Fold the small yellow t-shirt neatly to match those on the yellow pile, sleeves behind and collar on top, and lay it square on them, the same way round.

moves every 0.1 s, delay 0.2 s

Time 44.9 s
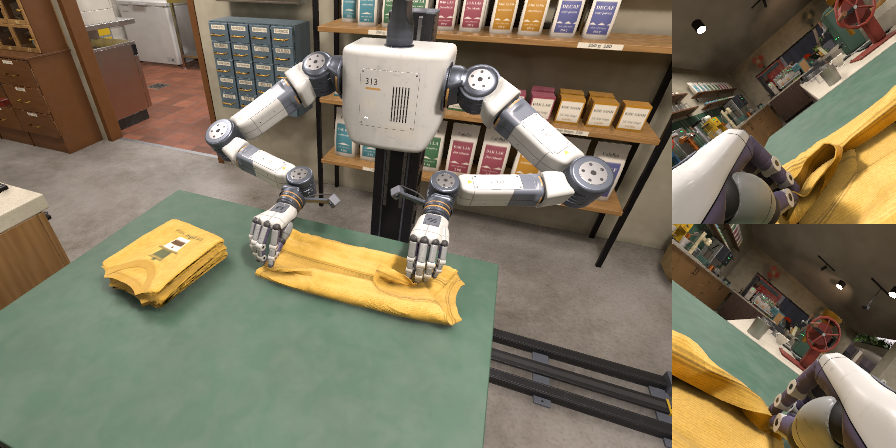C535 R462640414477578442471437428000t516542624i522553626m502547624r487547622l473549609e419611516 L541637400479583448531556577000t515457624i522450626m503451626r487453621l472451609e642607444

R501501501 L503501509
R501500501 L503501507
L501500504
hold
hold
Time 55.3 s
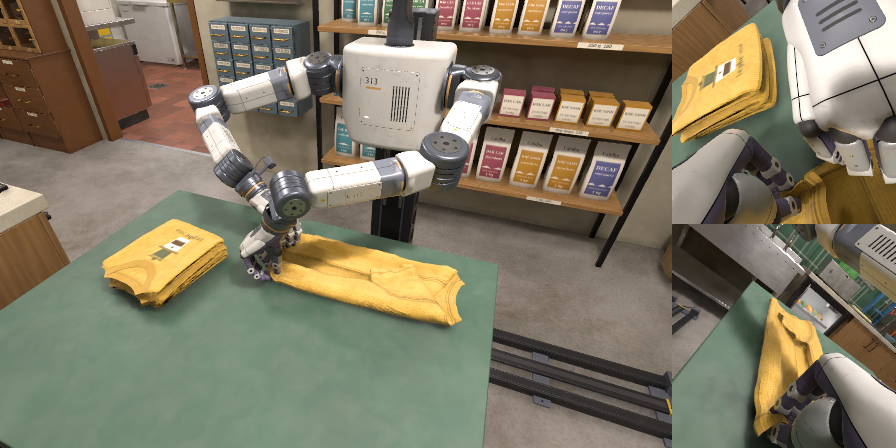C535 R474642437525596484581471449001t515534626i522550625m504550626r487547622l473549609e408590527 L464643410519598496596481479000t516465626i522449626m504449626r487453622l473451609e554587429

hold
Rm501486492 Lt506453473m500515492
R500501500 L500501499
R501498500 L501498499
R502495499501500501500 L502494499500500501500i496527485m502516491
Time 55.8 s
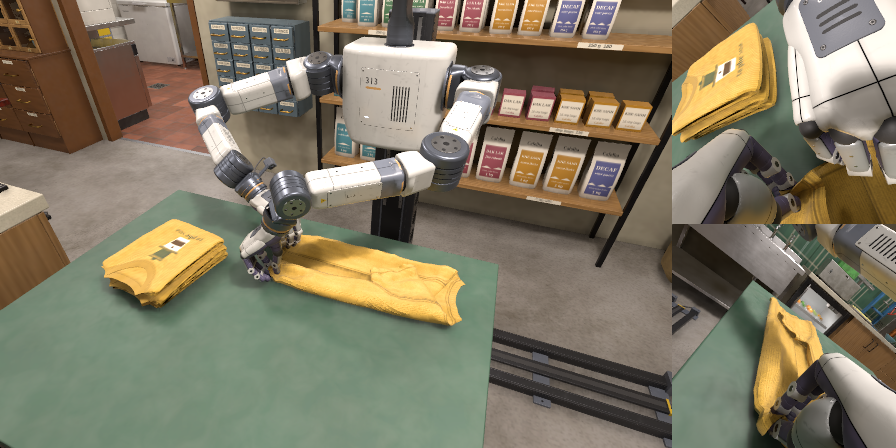C535 R474642437525596484581471449000t514537625i522549625m505549626r487547622l473549609e408590527 L464643410519598496596481479000t516463625i522449626m505449626r487453622l473451609e554587429

R503490499501500502500 L503490498500500502500
R504485498501500502500e499489494 L504486498501500503500
R506481498501500503500e499487493 L507481498501500503500i496529485
R508479497502500503500e500486490 L508478497501501503500m503514492
R510477496502500503500 L510477496501501504500
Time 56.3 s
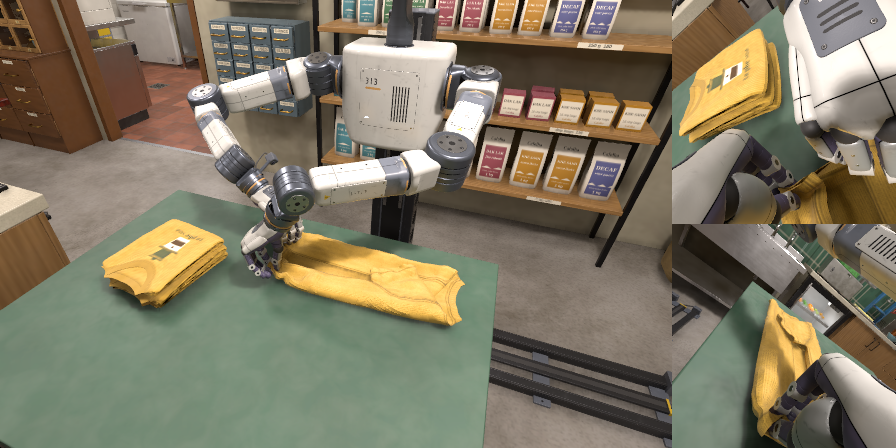C535 R475638437523596485582473449000t514537625i522549625m504549626r487547622l473549609e407587526 L465639409516599497596484479000t516461625i522447626m502451626r487453622l473451609e557585427

R511477496502500503500 L511477496501500504500e518489491
R513477496503500503500 L513477495501500504500
R514478495503500504500 L513478495501500503500
R515479494502500504500 L515479495501500503500
R515480494502500503500 L515480494501501504500
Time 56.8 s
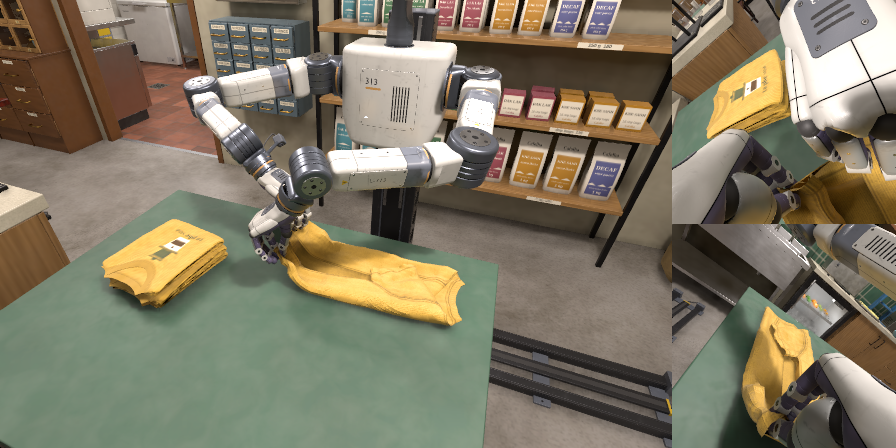C535 R480627435517598489583480448000t514537625i522549625m504549626r487547622l473549609e408580520 L470627407509600498597490478000t517461625i522447627m503451626r487453622l473451609e566581423

R517480494502500503500 L517481493501501504500
R518481493502500503500 L517482493501500504500
R518483493502500503500e508484479 L519483493501500503500
R519484493502500503500 L519483493501501503500
R520485493502500504500 L520485493501501504500
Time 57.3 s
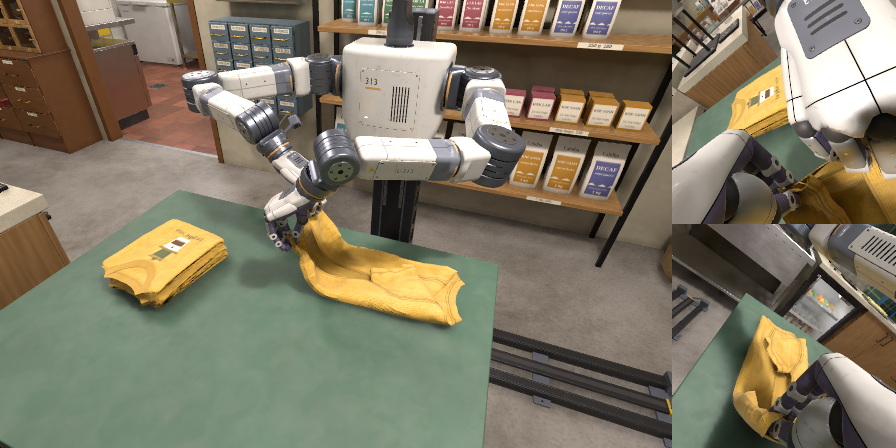C535 R488616432511599493584487447000t514537625i522549625m504549626r487547622l473549609e411573510 L478616404502600499597498478000t517461625i522447627m503451626r487453622l473451609e577579420

R521486492502500504500 L521487492501500504500
R521488492502500503500 L521488492501500503500
R521490492502500503500 L520489492501500503500
R518492493502500503500 L518492493501501503500
R515494494501500502500e512488486 L515495494501500503500
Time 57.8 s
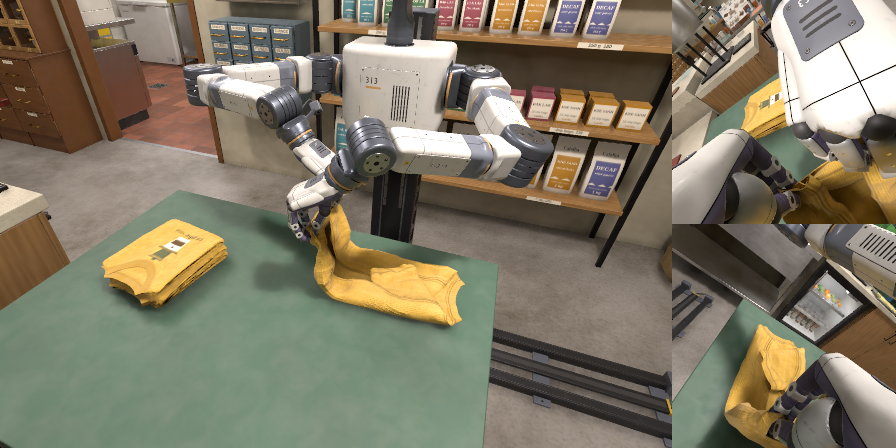C535 R499608428504600497585494447000t514537624i522549625m504549626r487547622l473549609e418566498 L489608400496600501597504477000t517461625i522447627m503451626r487453622l473451609e588578418

R511496496501500501500e509491490 L511497496501500502500e511499499
R508497498501500501500 L508498497
R504498499 L504498499
hold
L500500500
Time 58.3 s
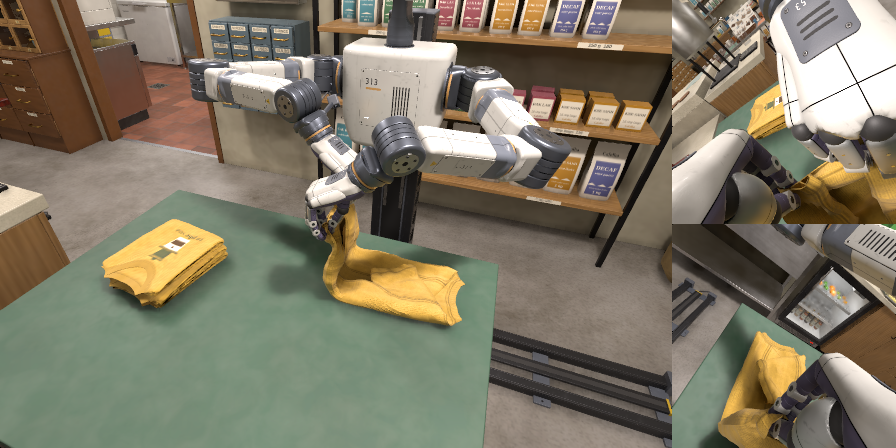C535 R506605426501600499585499447000t514537624i522549625m504549626r487547622l473549609e424561491 L495605398491600502597509476000t517461625i522447627m503451626r487453622l473451609e595578418

hold
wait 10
R504499498500500501500 L503499498500500501500
R507498497 L507498497
R512498496501500502500 L512498496501500502500
R516498495502500502500 L515498495501501503500
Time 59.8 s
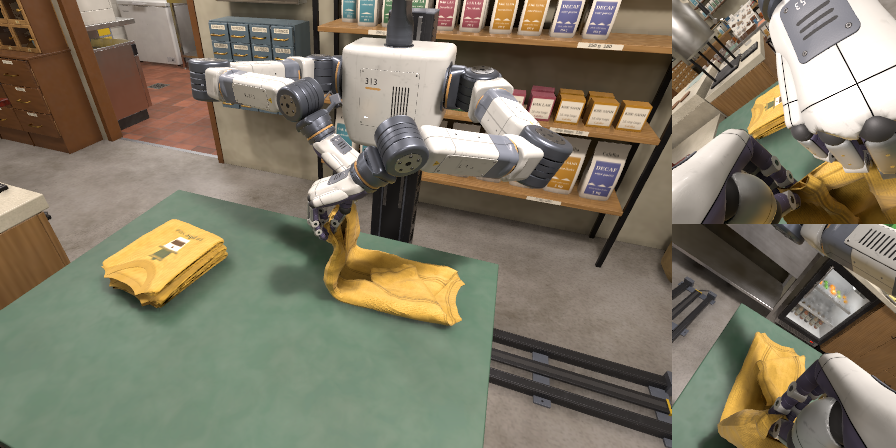C535 R507605425500600499585500447000t514537624i522549625m504549626r487547622l473549609e424561490 L497605397491600502597509477000t517461625i522447627m503451626r487453622l473451609e596579418

R520498493502500503500 L520498493501501503500
R522499491502500504500 L523499491501500504500
R525501491502500504500 L525501490501500504500
R526502490502500504500 L525502490501500504500
R525504490502500504500e526494481 L525504491501501504500
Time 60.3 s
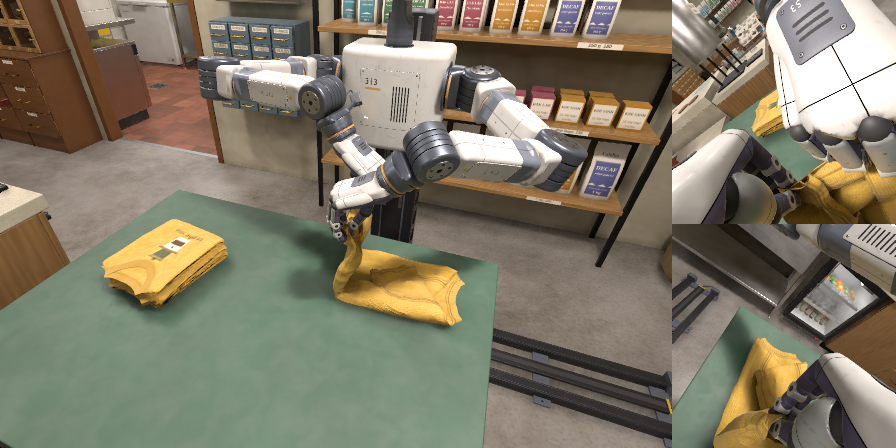C535 R517604422495600503585506447000t514537624i522549625m504549626r487547622l473549609e432558483 L506604394485599504596515476000t517461625i522447627m503451626r487453622l473451609e604581419

R524507491502500503500e526493483 L525507491501501504500
R524509491502500503500 L524509491501500504500
R524510491502500504500 L523511491502500504500
R523512491503500504500 L522513491502501504500e518507507
R521515492503500504500 L522514491501501504500
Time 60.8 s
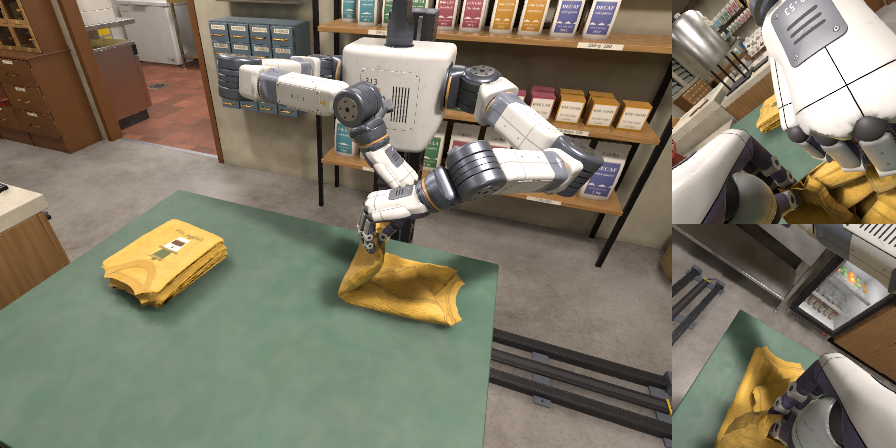C535 R530607417488599507584514448000t514537624i522549625m504549626r487547622l473549609e446555473 L519607389478597505594523476000t517460625i522447627m503451626r487453622l473451609e615586422

R520517492502500504500 L520516493501500504500
R519518493502500504500 L519518493501500504500
R518519494502500503500 L518520493501500504500
R517520494502500503500 L517521493501501504500
R515522494502500504500e521519492 L515522495502501504500
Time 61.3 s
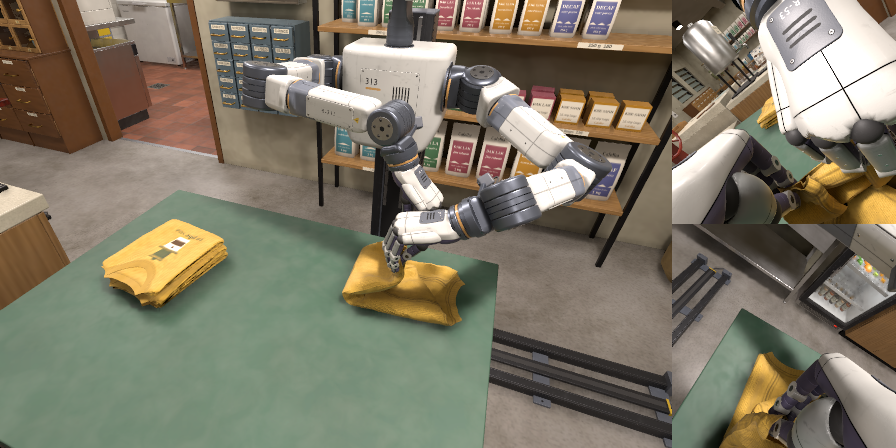C535 R540616413481597512583522449000t514537624i522549625m504549626r487547622l473549609e461558466 L530616386471595508592531475000t517460625i522446627m503451626r487453622l473451609e623591426

R514523494502500504500e523526491 L514523495502500504500
R512523495502500504500e521526493 L512523495501500504500
R510521496502500504500 L509522496501500504500
R507519497 L507519498501501504500
R505517498501501502500e511514498 L505517498e500507502
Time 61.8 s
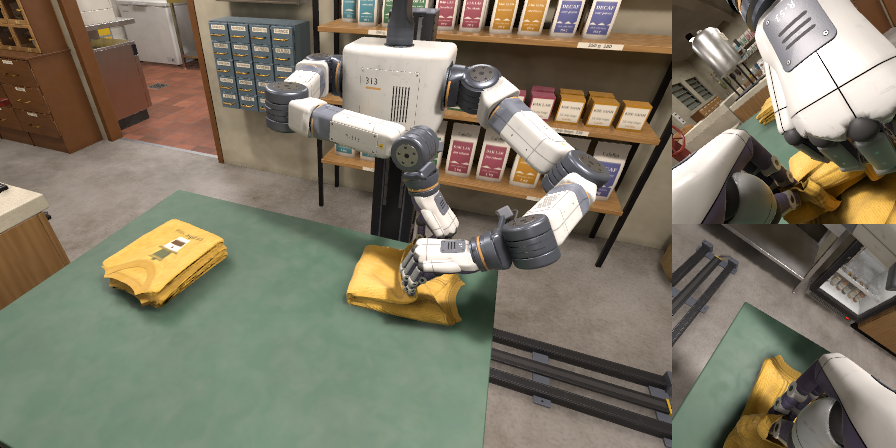C535 R548627410474595516581530450000t514537624i522549625m504550626r487547622l473549609e473568461 L537627383463592510589538475000t517460625i522446627m503451626r487453622l473451609e627597430

R503513499501500502500e509515499 L503513499500500502500e501506502
R503509499e507512499 L502509499
R502504499500500501500e504507500
Re502503500 L501501500
hold
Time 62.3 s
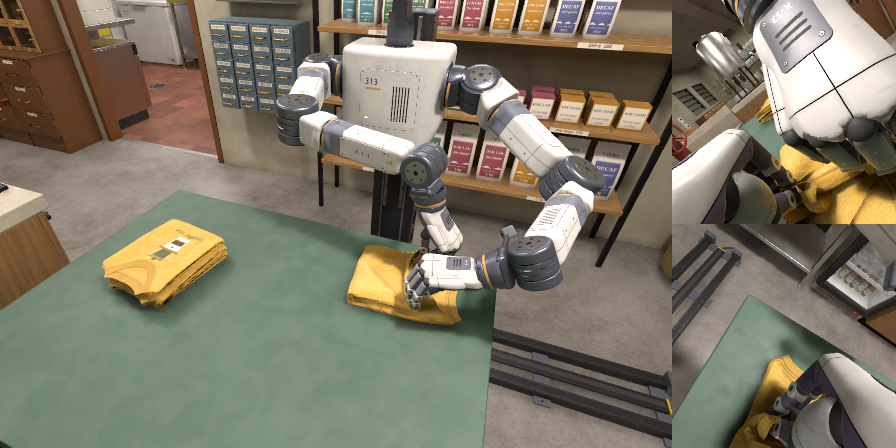C535 R550634409471594518580534450000t514537624i522549625m504550626r487547622l473549609e478575461 L539634382460591511587542475000t517460625i522446627m503451626r487453622l473451609e628601431

hold
R502501500 L501501499501500501500
R504502499501500501500 L503502499
R506503498 L505503498501500502500
R506503498501500502500 L507503498500500502500
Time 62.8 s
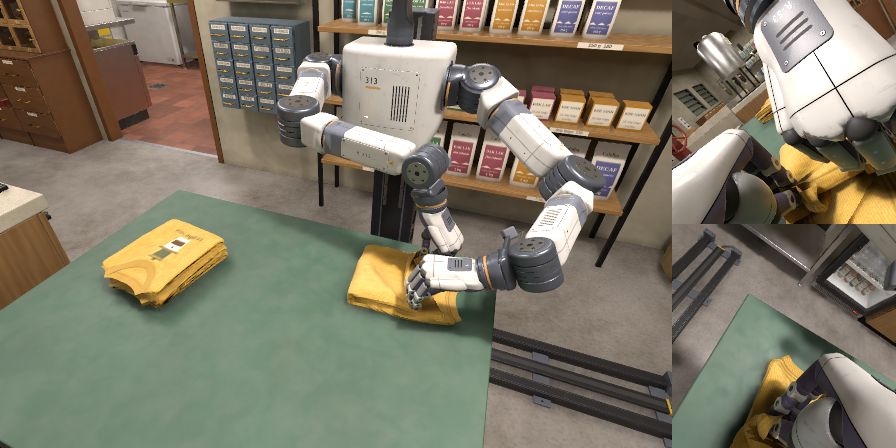C535 R550635409471594518579534450000t514537624i522549625m504550626r487547622l473549609e479576461 L540635382459590512587543475000t517460625i522446627m503451626r487453622l473451609e628601432

R506503498 L506503498500500502500
R505502498501500501500 L504502498
L502501499
hold
hold
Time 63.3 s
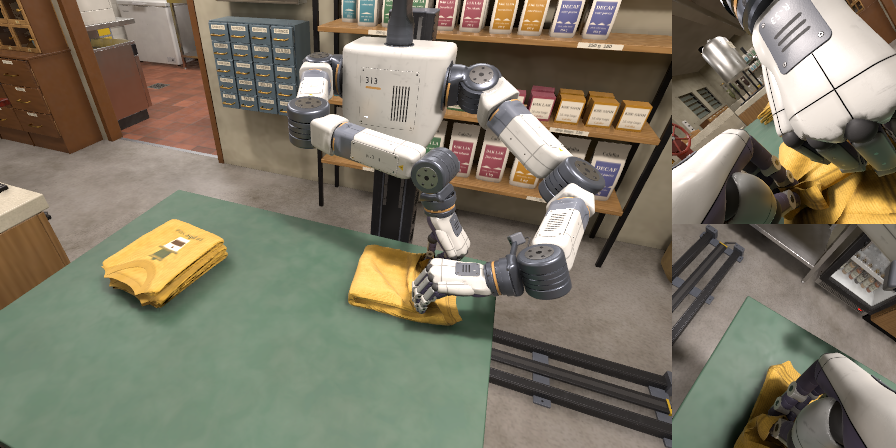C535 R553636408468593519579537451000t514537624i522549625m504550626r487547622l473549609e485577460 L542636381456589512586545476000t517460625i522446627m503451626r487453622l473451609e628602432

R501499500t507543475i496475486m501486492 L501500500t505457474
Rt505530486i498487494m500496496r499507501l498507501 Lt502471485i497518492m501503496r499492501l498493501
R502499499t502501498i500510501m500512499r499521502l497518502 L502499499t499500498i499495500m500484501r499483501l496482502
R502499499t501480500i500523501m500524499r499530501l499527500 L502499499t497522500i499481500m500471502r500474500l500473500
R502498499t502475501i498525500r500520499l501522499 L502498499t498528501i494476499m501476500r500481500
R502497499t501476501i498521498m500518500r502508498 L503498499t499526500i497479498m501484498r502490499
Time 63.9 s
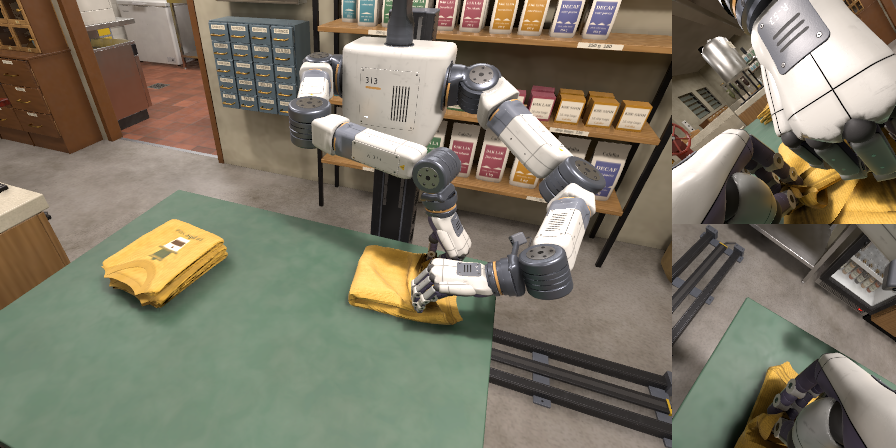C535 R554636408468593520579537451000t514540623i523553626m504556625r486559624l470560611e485577460 L543636381457589512586545476000t516458623i526445627m503443626r486443622l470440611e629602432

R503497499t500491500i499510499m500508500r501504498l501506499 L504497498t500510500i498490499m501495498r501492499l501494499
R504497499l501503500 L505496498i499497500
R504496498 L505495498t500499500
R504494498t500501500 L506495498i500501500m500501500
R505493498 L507494497t500499500
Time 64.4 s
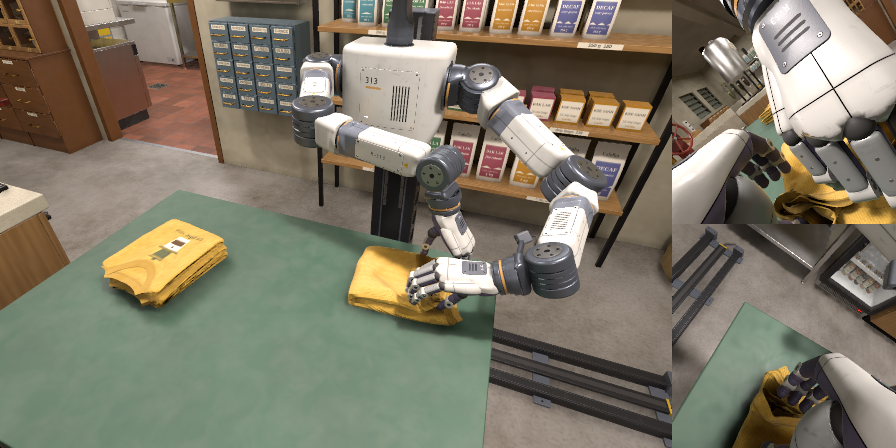C535 R555634408468593520579537451046t515516624i521577625m504577625r487576621l472579609e487576460 L545634380456589512586545476047t515484624i521422626m504422625r488423621l472421609e629602432

R506492498 L507492497
R505490498 L506489497
R505487498 L506486497
R504484499 L505484498
R503483499 L504484498
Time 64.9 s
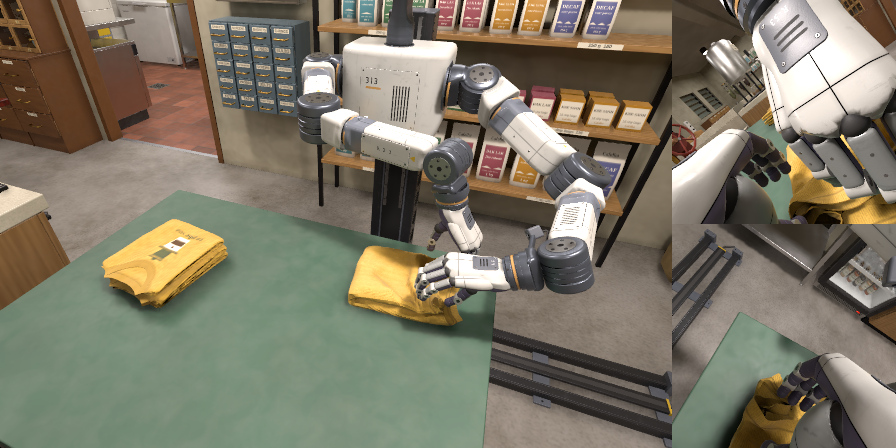C535 R558630406468593520579537451046t515517624i521577625m504577625r487577621l473580609e491574460 L548630379456589512586545476045t515483624i521423625m504423625r488422621l472421609e631600432

R500486500499502499500e497489500 L501486499500501499500e500497499
R498488501498505498500 L499489499499501497500e499491495
R494487502497508496500 L496488498499501494500
R492485504497510495500 L495485497498501493500
R489486505496513495500 L493487497498502492500
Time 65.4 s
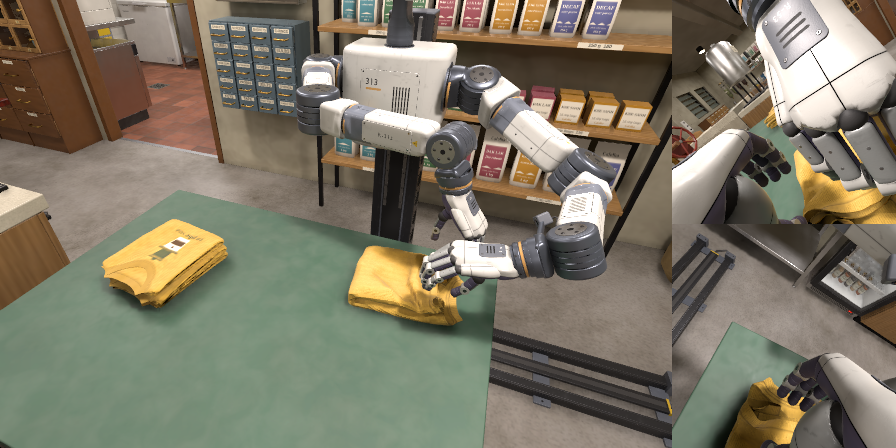C535 R558622406471594519577535446046t515517624i521577625m504577625r487577621l473580609e490569460 L549622378459591512587542474045t515483624i521423625m504423625r488422621l472421609e631597431

R489488505496515496500 L493488497499502491500
R488490505496517496500 L491489496500503491500
R487492506497518496500 L490490495500504491500
R485492508497519496500 L487491495500504491500
R484492509496519496500 L485491495500504491500
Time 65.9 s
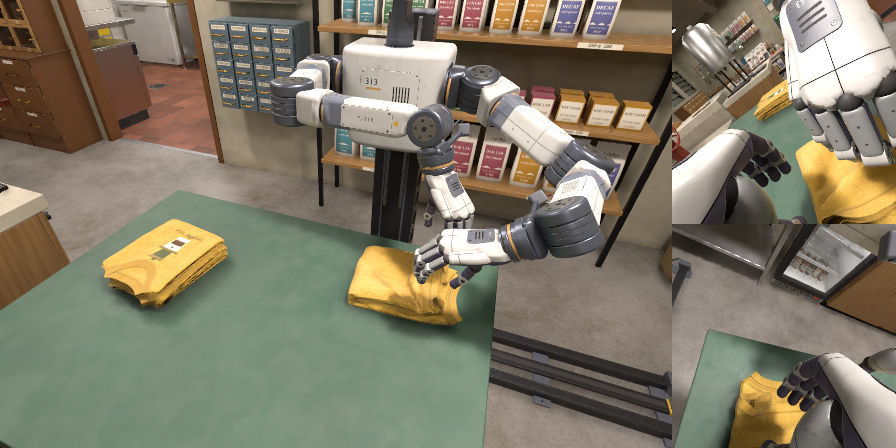C535 R553615409484597518562524425046t515517624i521577625m504577625r487577621l473580609e476565461 L546616376474596512591528470045t515483624i521423625m504423625r488422621l472421609e625590426

R482493509496518496500e475488508 L484493494501504491500
R481495510497518496500 L483494494501504491500
R480496510497518496500 L482495493500504491500
R481497510497517497500 L482497493500504492500
R484498509497514498500 L484498495500503493500
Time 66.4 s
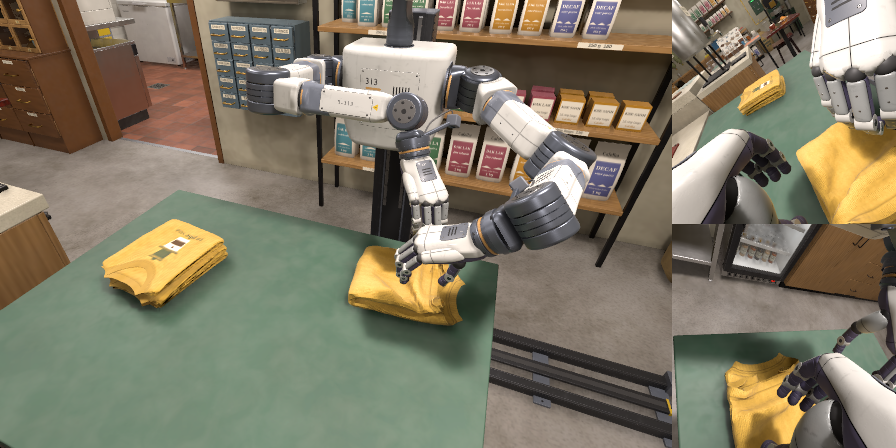C535 R544612414497599514535514407046t515517624i521577625m504577625r487577621l473580609e463560465 L539612373491599514592514463045t515483624i521423625m504423625r488422621l472421609e609582420

R489499507498510498500 L488499497500502495500
R494500503499505499500
R498500501500502500500 L499500499500501499500
hold
hold
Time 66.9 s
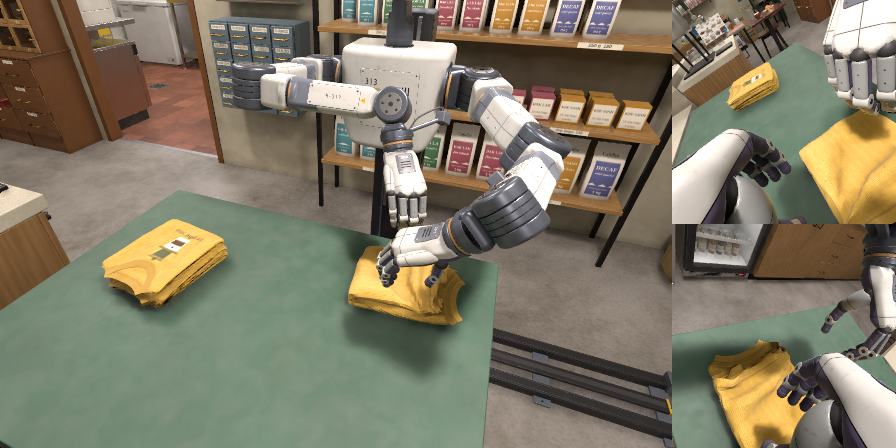C535 R538611417503599510518510402046t515517624i521577625m504577625r487577621l473580609e455559468 L533611371501599515591505460045t515483624i521423625m504423625r488422621l472421609e595577418

R499500500500502500500t500495500i500504500m500505500r500505500l500505500 L498500502t500505500i500495500m500495500r500495500l501495500
R498500500500505500500 L496501503
R497500501500508499500i500504500 L495501504500501499500i500496500l500496500
R495501502500511499500 L493501506
R493501503501514499500 L491501508499501499500
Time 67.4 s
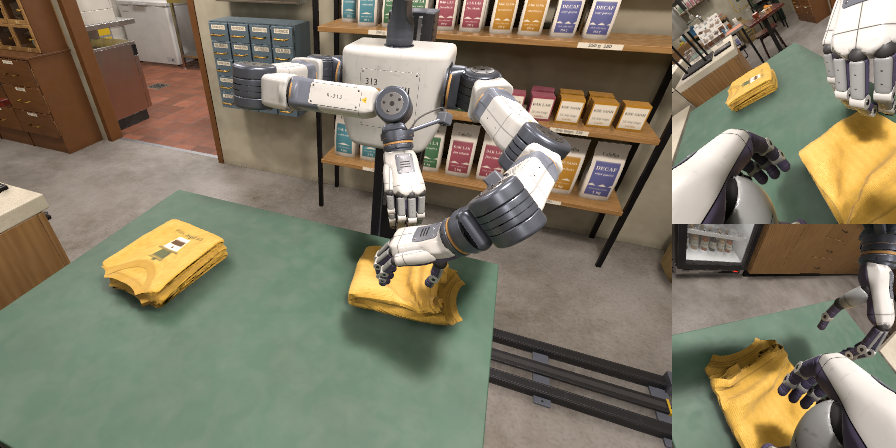C535 R538611417504599510512510401053t515513624i521581625m504581625r487581621l473584610e455558468 L532612372501599515591505459053t515487624i521419626m504419625r488418621l473416609e595577418

R493501503500515499500 L491502509499502498500
R494502503500516499500e501496500 L491503509
R493503503500516499500e502495500 L490503509500502498500
R493502503500516499500 L490504509
R493502503500516498500 L490504509500502499500
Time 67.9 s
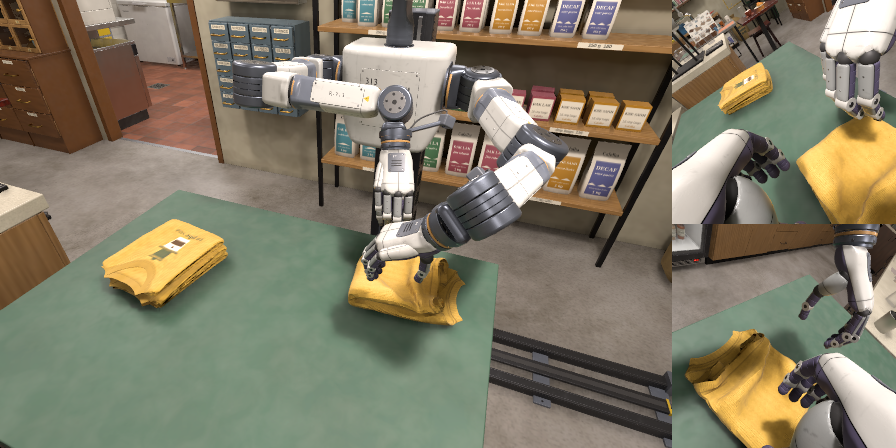C535 R534612418509599509486510402055t515512624i521582625m504582625r487582621l473584609e455557468 L528612376505599514590502457055t515488624i521418625m504418625r488418621l472416609e594578418

R493503503501516498500 L490504509500502498500
R493503503501516499500 L490504508499502498500e496499500
R493503503500516499500 L491504508e498500499
R494504503500516499500 L491504508500502499500e497500501
R494505503500516499500 L491505508500502498500
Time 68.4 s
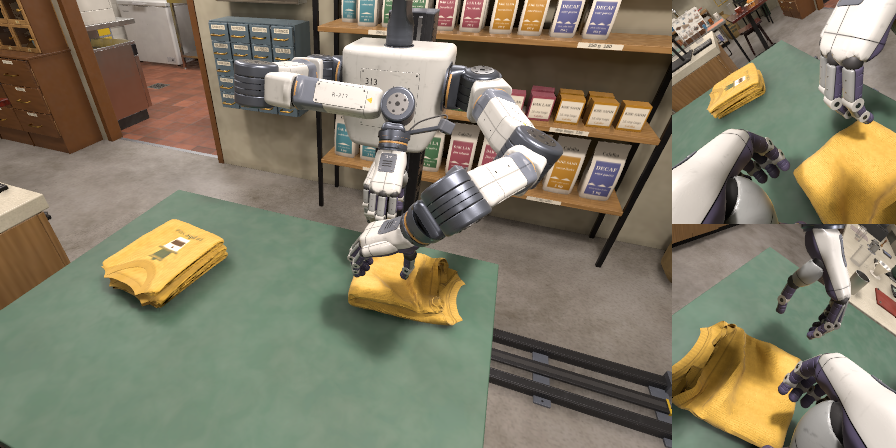C535 R531613420514599506458512410055t515512624i521582625m504582625r487582621l473584609e456557468 L522615380508599513589498453055t515488624i521418625m504418625r488418621l472416609e592579418

R493505503500516499500 L490505508499502498500
R493504503501516499500 L490506508500502497500
R494504503501516499500 L490507508500503497500
R494505502500516499500 L490507508500503497500
R493506502499515499500e502501499 L490507508500503497500
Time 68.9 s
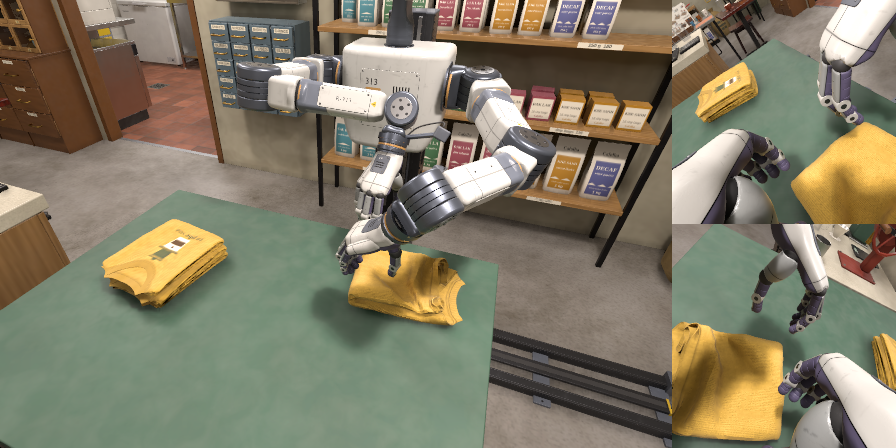C535 R527616421517598502433513427055t515512624i521582625m504582625r487582621l473584609e457558467 L517617384513598512587495450055t515488624i521418625m504418625r488418621l472416609e589579418

R492506502499515499500 L490508508500503497500
R492507501499515500500 L490509508500503497500
R492509500499514500500 L492509507501503496500
R492510499499514499500 L492509507501503496500
R491510499499515499500 L493509506500502497500
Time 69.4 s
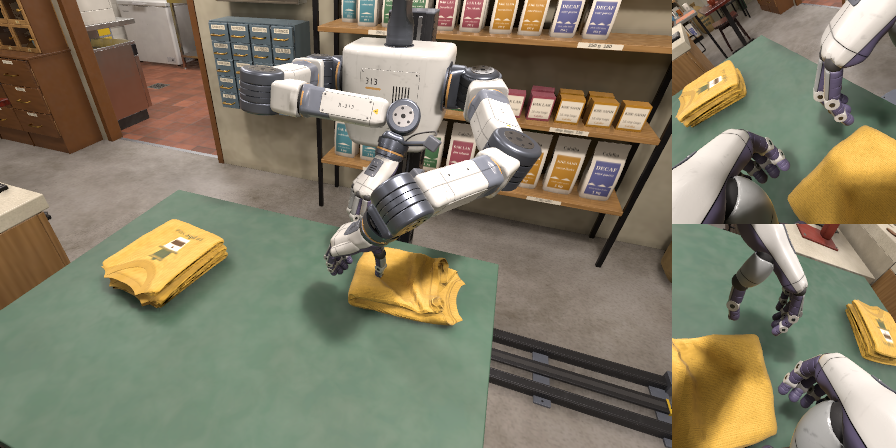C535 R524619422518598495416513448055t515512624i521582625m504582625r487582621l473584609e459560466 L512622389519598511583490445055t515488624i521418625m504418625r488418621l472416609e583580419

R492511498499514500500 L494510506500502498500
R494512498499513500500 L495510505
R495513497499512499500 L495511505
R495513497498510499500 L496512505
R495514497497508500500e502505499 L497512505
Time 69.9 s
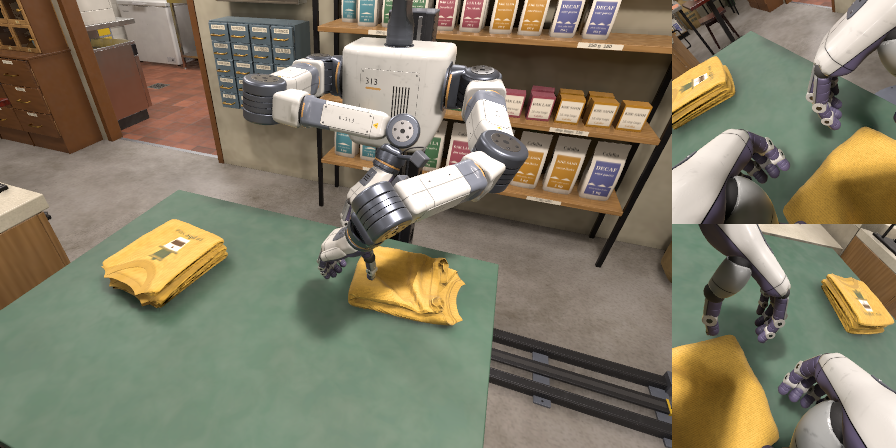C535 R520625421518598488405514470055t515512624i521582625m504582625r487582621l473584609e460565465 L509627392524596511581487442055t515488624i521418625m504418625r488418621l472416609e577582420

R496514497497506500500 L498510503
R497512497497504500500 L499509502
R498510497498503499500 L499507502
R498508498499503499500 L499505501
R499504499
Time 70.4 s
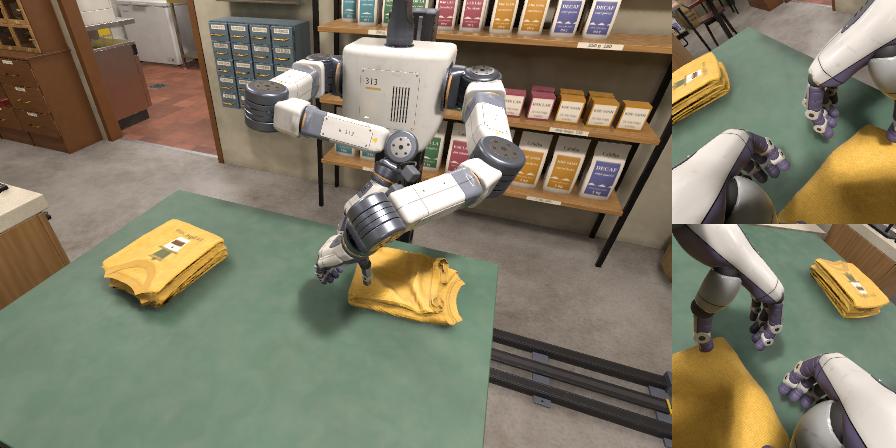C535 R518632419517597482403513481055t515512624i521582625m504582625r487582621l473584609e461569465 L508632394524597511581487442055t515488624i521418625m504418625r488418621l472416609e577585421

L500501501
hold
L500500500
hold
R500502500 L500502500
R500505500 L501504500
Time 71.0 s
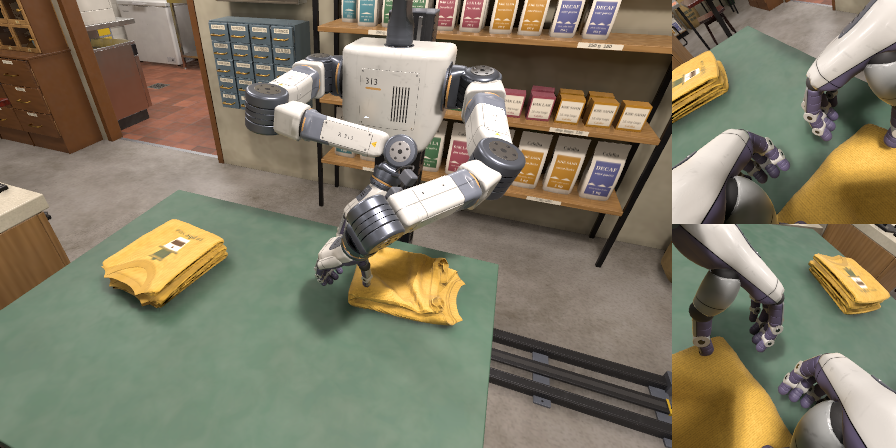C535 R517633418517597481402514483055t515512624i521582625m504582625r487582621l473584609e461570465 L508633394524597511581487443055t515488624i521418625m504418625r488418621l472416609e577586421

R500508500 L502507499
R501509500 L502509499
R501510500 L502511500
R501510500 L502511500
R501510500 L502511499
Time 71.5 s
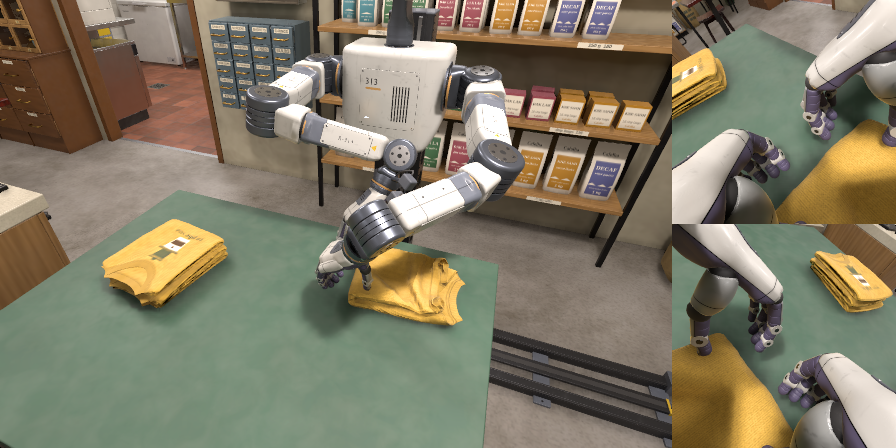C535 R517636418517597481402514483055t515512624i521582625m504582625r487582621l473584609e461572465 L508635394524597511581487442055t515488624i521418625m504418625r488418621l472416609e578587421

R500510500 L501510499e500500500
R500509501 L501508500
R500506501 L501505500
R501503500
hold
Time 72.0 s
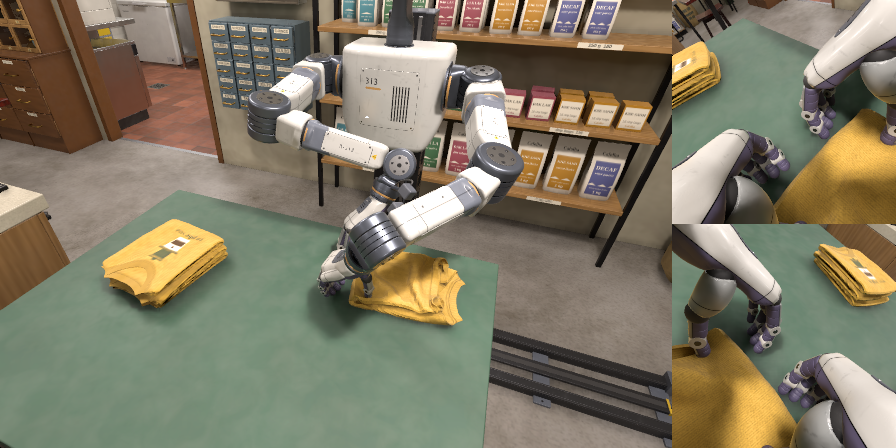C535 R517641418517597481402514483055t515512624i521582625m504582625r487582621l473584609e461575464 L509641393524596511581487442055t515488624i521418625m504418625r488418621l472416609e578589421

Lr500500501
hold
Rt500506500i500495500m500495500r500495500l500496500 L501503499t499494500i500505500m500504501r500505501l500505500
R501502500 L502503499t500495500m500505500r500505500
R503502500t500506500i500495500 L503503498500500499500t500495500i500505500l500505500
R504501500t500504500i500495500m500496500r500495500l500497500 L504503497500500498500t500496500i500505500m500505500r500505500l500505500
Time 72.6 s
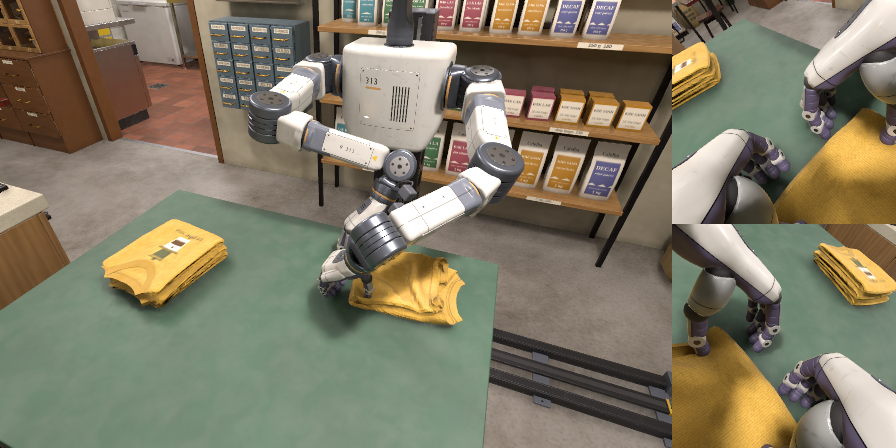C535 R518642419516597481402513483051t515514624i521580625m504580625r487580621l473582610e462575464 L509641393523597511581488442051t515486624i521421626m504420625r488419622l472419609e578589421

R504501500499500498500t500504500i500495500m500496500l500496500 Lt500496500i500505500m500505500r500505500l500505500
R503501500i500495500m500496500r500495500 L503503498499500498500t500496500i500505500m500505500l500505500
R503501500499500498500t500504500i500495500m500496501r500496500l500496500 L503502497499500497500t499496500i500506500m500505500r499505500l500505500
R504501500499500498500i500495500m500496501r500496500l500496500 L504502497499500497500t499496500i500506500m500505500r499504500l500505500
R503501500499500497500t500504500i500495500m500496500r500496500 L504502497500500497500t499496500i500506500m500505500r500504500l500505500
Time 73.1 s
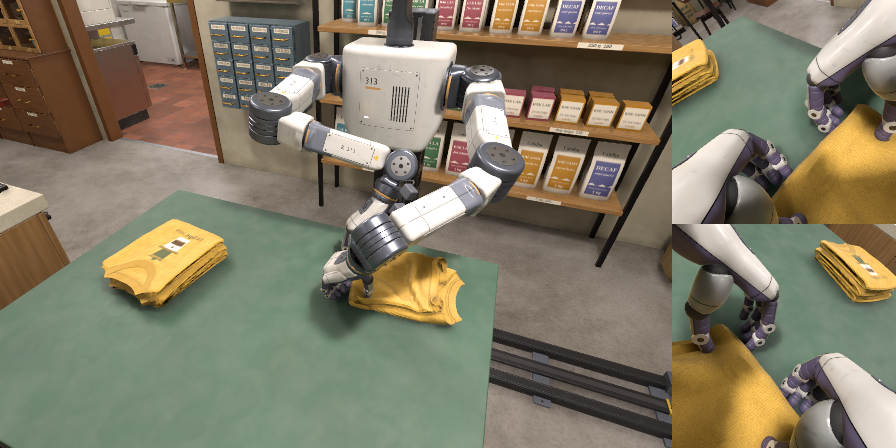C535 R519642419518596480403515483039t515520624i521573625m504574625r488574621l473577609e462576464 L510642393524596511580486442039t516481624i521428626m504427625r488425621l472425609e578589421

R503501500499500497500t499504500i500495500m500495500r500496500l500496500 L503502497499500497500t500496500i500506500m500505500r500504500l500505500
R503501500499500497500t499504500i500495500m500495500r500496500l500496500 L503502498499500497500t500496500i500506500m500505500r500504501l500505500
R503501500499500497500t499504500i500494500m500495500r500496501l500496500 L503502498499500496500t500495500i500506500m500505500r500504501l500505500
R503501501499500497500t500504500i500494500m500495500r500496501l500495500 L503502498499500496500t499495500i500506500m500505500r500504501l500506500
R503501501499500496500t500504500i500494500m500495500r500496501l500495500 L503503498499500495500t499495500i500507500m500505500r500505500l500506500
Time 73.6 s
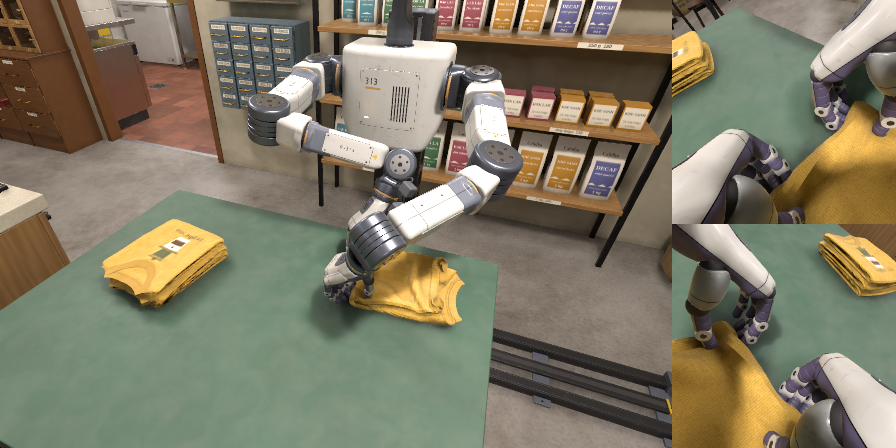C535 R521642419523595478403519483026t515525624i521566626m504567625r488567621l472571610e461577465 L512641392529595509580481442024t516475624i521437626m504435625r488432621l472434609e577588421

R503501500499500496500t500505500i500493500m500495500r500495500l500494500 L504502497499499495500t499495500i500507499m500505500r500505500l501506500
R503501500499500495500t500505500i500493499m500495500r500495500l500494500 L503502497498499494500t500495500i500508499m500505500r500504500l501506500
R503501500498500494500t500505500i500492499m500495500r500495500l500494500e492499503 L503502497498500493500t499494500i500508499m500505500r500504500l500506500
R502501501498500494500t499506500i500492499m500495500r500495500l500494500 L502502498497500492500t499493499m500506499r500504500l500505500
R501501501498500494500t499506500m500495500r500495500l500494500 L501502498497500492500t499492499i500508498m500506499r500503501l500505500
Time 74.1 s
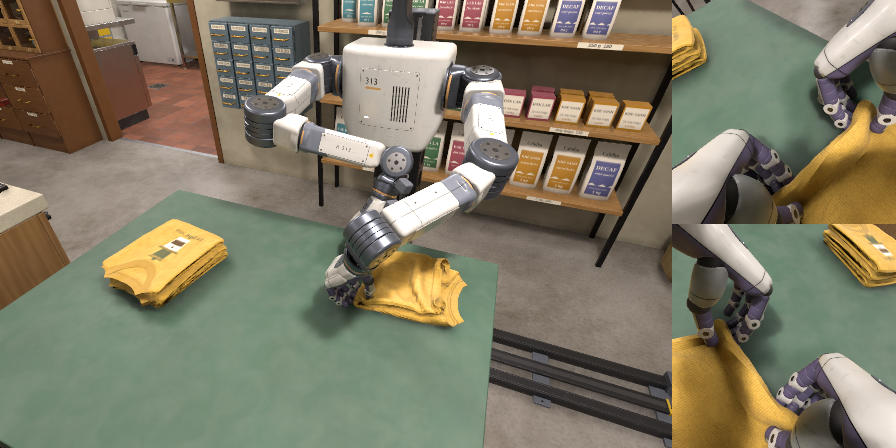C535 R523642419530592476405526483014t516531625i521558626m504560625r488560622l472563610e459578466 L513642391537593506578473443012t516470625i521443626m504442626r488440621l473443609e575587421

Rt499507500i499492499m500494500r500495500l500494500 Lt499496499i499509498m500506499r500503501l500506500
Rt499509499i499496499m500494500r500495500l500494500 L501501499499500498500i499504499m500506500r500504501
Rt499505498m500493499r500495500l500494500 Lm500506499r499504500
Rm500492498r500495500l501494499 Lm500507499r500505500
Rt500516496i499490497m500496498r500495500 Lt501478493i499512495m500505496r500506500
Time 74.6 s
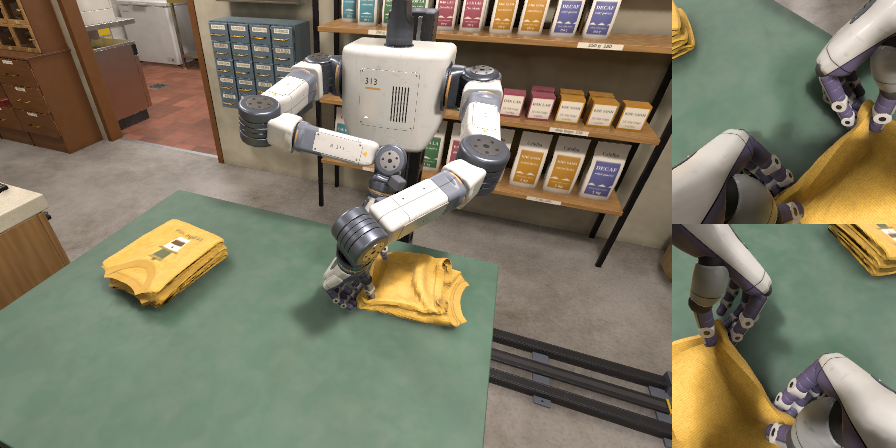C535 R523642419536590474407532482007t516533626i521555627m504554627r488553622l472554610e456578467 L514642390545589503575464444008t516470626i521447627m504448627r488446622l472451609e571585422

Rt502533488i498482493m501493495 Lt503462484i498521491m501509494
R501500501t505546477i498474488m501489493 Lt505452474i497527486m501512492
Rt506548472i498472486m501486492
Li497527486
Lt505455474
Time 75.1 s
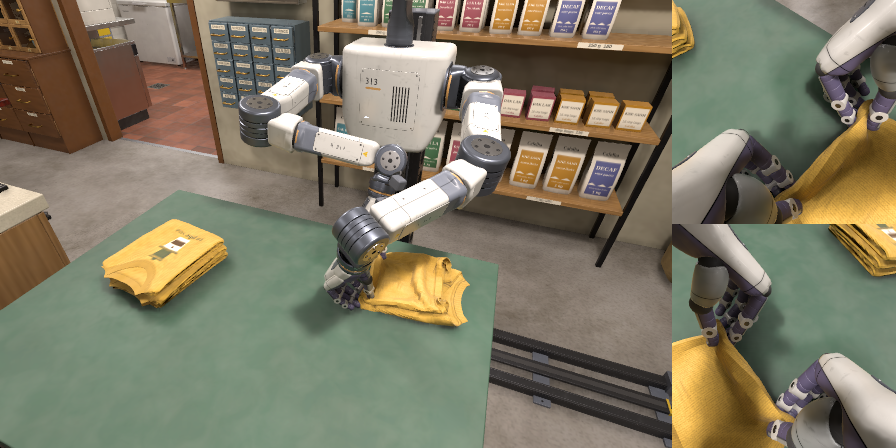C535 R524641419536590474407532482003t515536625i519555627m503553626r487548622l473549609e456578467 L514642390545589503575464444003t516466625i521448626m504449626r488452622l472451609e571585422

R500501500 Lt505454474i497528486m501514493
Rt505547472i497471485m501485492
hold
L500501499
hold
Rt504547472 Lm498514492
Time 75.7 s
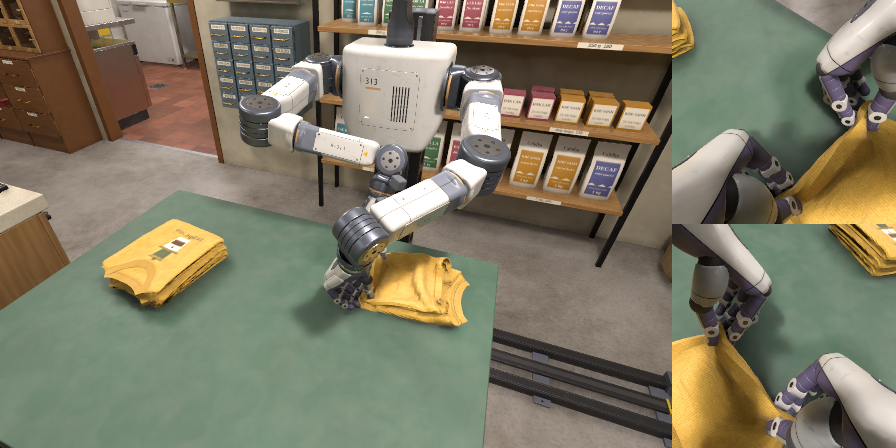C535 R524642419536590474407532482002t517536625i522555627m508553626r487548622l473549609e456578467 L514642390545589503575464444003t516466625i521448626m507449626r488452622l472451609e571585422

hold
hold
hold
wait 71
R500498500 L500498499
R500495500 L500495499
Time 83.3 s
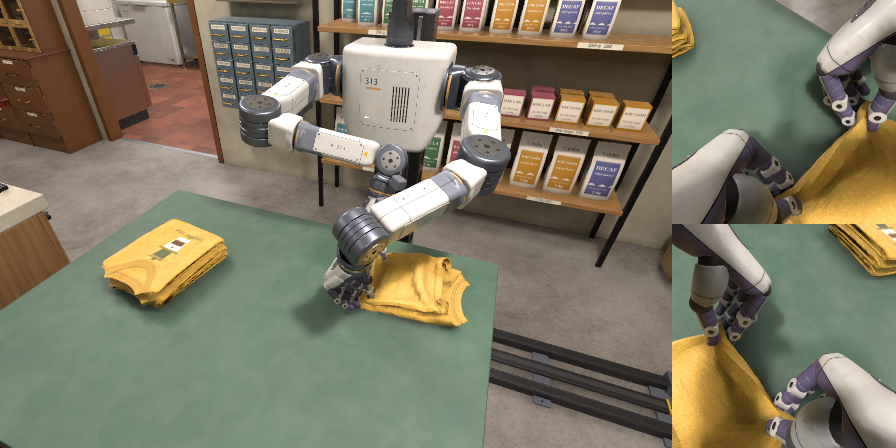C535 R524642419536590474407532482002t518536625i522554627m509553626r488548622l473549609e456578467 L514642390545589503575464444003t516466625i521448626m505449626r488452622l472451609e571585422

R500491500 L500491499
R500489500 L500488499
R500486501500499501500 L500485499501500501500
R500484501 L500483500
R500480500 L500480500500500501500
